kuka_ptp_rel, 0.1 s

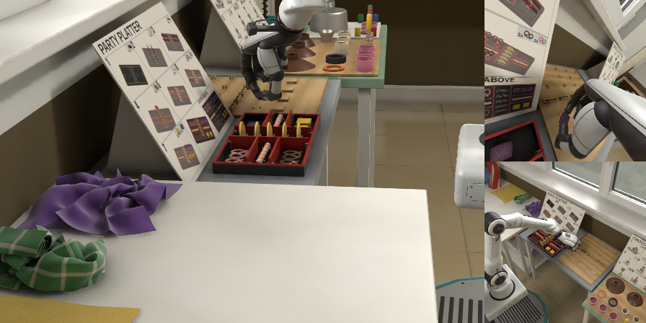R joints -3 10 119 -69 42 80, 621 -74 770, 4 -7 -100, 71 -70 8, 9, tips 25 44 155, 25 89 156, 9 62 98, -14 58 88, -30 57 79. Torso joints 316. Base. Camera 168 1582 1266, 27 -89 -35, -96 -28 -4

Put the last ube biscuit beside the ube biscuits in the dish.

PTP_REL {A1 -1.63, A2 1.06, A3 -1.36, A4 -0.27, A5 4.39, A6 2.12}
GRIP(7.3)
